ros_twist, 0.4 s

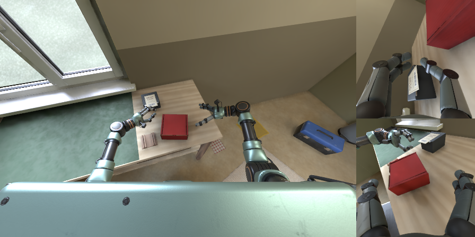R 535 -123 140, 14 90 -41, 94 -25 -22, 126, tips 0 -86 139, 12 84 140, -12 85 140. L 578 162 105, 66 -72 -21, -30 1 -95, 18, tips 0 18 146, 12 -17 146, -12 -17 146. Base. Head 0 57. Camera 131 5 737, 53 0 -85, 0 -100 0

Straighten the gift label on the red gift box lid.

right_twist: {linear: {x: -0.001, y: 0.002, z: 0.001}, angular: {x: 0.00, y: 0.00, z: 0.00}}
right_gripper: {position: 0.126}
right_thumb: {thumb_x: 0.000, thumb_y: 0.035, thumb_z: 0.015}
right_index: {index_x: 0.000, index_y: -0.026, index_z: 0.014}
right_middle: {middle_x: 0.000, middle_y: -0.033, middle_z: 0.014}
left_twist: {linear: {x: 0.019, y: 0.029, z: -0.008}, angular: {x: 0.02, y: -0.15, z: 0.04}}
left_gripper: {position: 0.018}
left_thumb: {thumb_x: 0.000, thumb_y: 0.000, thumb_z: 0.000}
left_index: {index_x: 0.000, index_y: 0.000, index_z: 0.000}
left_middle: {middle_x: 0.000, middle_y: 0.000, middle_z: 0.000}
cmd_vel: {linear: {x: 0.000, y: 0.000}, angular: {z: 0.000}}
head: {pan: 0.00, tilt: 0.00}
